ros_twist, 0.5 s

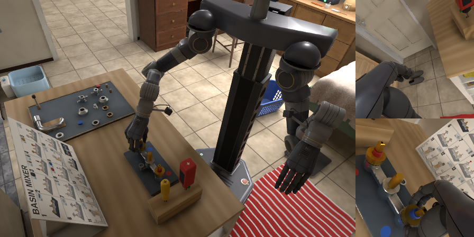R 516 -177 906, 0 0 -100, 98 21 0, 36, tips 15 19 124, 24 70 125, 6 70 125, -10 40 66, -21 39 59. L 346 351 1016, 0 0 -100, -100 0 0, 96, tips 15 12 123, 21 -106 124, 4 -106 125, -13 -107 122, -28 -104 102. Base. Camera 937 320 1693, -58 -43 -70, -62 78 4

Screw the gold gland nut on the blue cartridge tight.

right_twist: {linear: {x: -0.001, y: 0.001, z: 0.001}, angular: {x: 0.01, y: -0.01, z: -0.44}}
right_gripper: {position: 0.017}
right_thumb: {thumb_x: 0.004, thumb_y: 0.053, thumb_z: -0.012}
right_index: {index_x: -0.003, index_y: -0.020, index_z: -0.006}
right_middle: {middle_x: 0.000, middle_y: -0.020, middle_z: -0.007}
right_ring: {ring_x: 0.000, ring_y: 0.000, ring_z: -0.006}
right_little: {little_x: 0.003, little_y: 0.000, little_z: -0.007}
left_twist: {linear: {x: 0.000, y: 0.000, z: 0.000}, angular: {x: 0.00, y: 0.00, z: 0.00}}
left_gripper: {position: 0.096}
left_thumb: {thumb_x: 0.000, thumb_y: 0.000, thumb_z: 0.000}
left_index: {index_x: 0.000, index_y: 0.000, index_z: 0.000}
left_middle: {middle_x: 0.000, middle_y: 0.000, middle_z: 0.000}
left_ring: {ring_x: 0.000, ring_y: 0.000, ring_z: 0.000}
left_little: {little_x: 0.000, little_y: 0.000, little_z: 0.000}
cmd_vel: {linear: {x: 0.000, y: 0.000}, angular: {z: 0.000}}
